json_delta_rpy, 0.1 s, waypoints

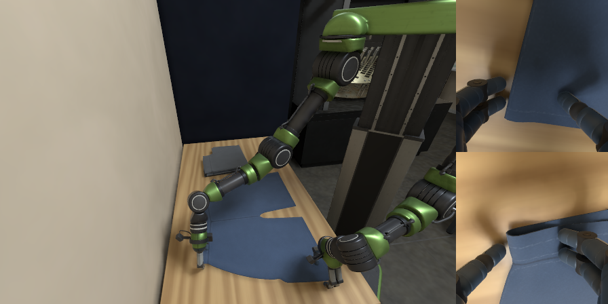R 650 -446 18, -3 -3 -100, -80 -60 5, 56, tips 0 -37 145, 12 36 146, -12 36 146. L 454 -58 17, -1 -1 -100, -66 -75 2, 55, tips 0 36 146, 12 -36 147, -12 -36 147. Base. Camera 959 -62 761, -68 -52 -51, -59 81 -4

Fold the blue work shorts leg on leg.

{"right": {"position": {"x": -2.1, "y": -0.4, "z": -3.4}, "rotation": {"roll": 0.0, "pitch": 0.1, "yaw": 0.2}, "grip": 0.40, "thumb": {"thumb_x": 0.0, "thumb_y": 5.1, "thumb_z": 0.0}, "index": {"index_x": 0.0, "index_y": -5.0, "index_z": 0.0}, "middle": {"middle_x": 0.0, "middle_y": -5.0, "middle_z": 0.0}}, "left": {"position": {"x": 0.2, "y": -0.1, "z": -1.7}, "rotation": {"roll": 0.0, "pitch": -0.1, "yaw": 0.0}, "grip": 0.39, "thumb": {"thumb_x": 0.0, "thumb_y": -4.9, "thumb_z": -0.1}, "index": {"index_x": 0.0, "index_y": 5.0, "index_z": 0.0}, "middle": {"middle_x": 0.0, "middle_y": 5.0, "middle_z": 0.0}}, "base": {"forward": 0.1, "left": 0.5, "turn_left": 0.0}}
